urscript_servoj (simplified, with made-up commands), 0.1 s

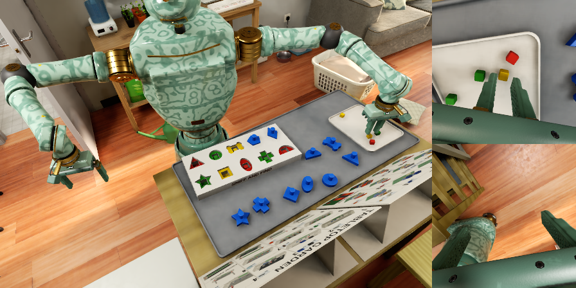R joints 151 74 -146 116 -110 91 -172, 439 -399 121, 0 0 -100, 1 -100 0, 110. L joints 93 90 -94 74 121 -90 7, 394 662 49, 0 0 -100, -6 -100 0, 22. Torso joints 218. Base. Camera 1004 6 789, -68 5 -73, 17 98 -9
right: servoj([2.6350, 1.2840, -2.5455, 2.0190, -1.9243, 1.5878, -3.0103])
right: rq_move(0)
left: servoj([1.6186, 1.5660, -1.6421, 1.2845, 2.1082, -1.5724, 0.1161])
left: rq_move(203)
set_torso([0.218])
set_base([0.000, 0.000, 0.0000])

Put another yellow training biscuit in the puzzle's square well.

left: servoj([1.6014, 1.5571, -1.6524, 1.2742, 2.1041, -1.5392, 0.1002])
set_base([0.000, 0.000, 0.0001])
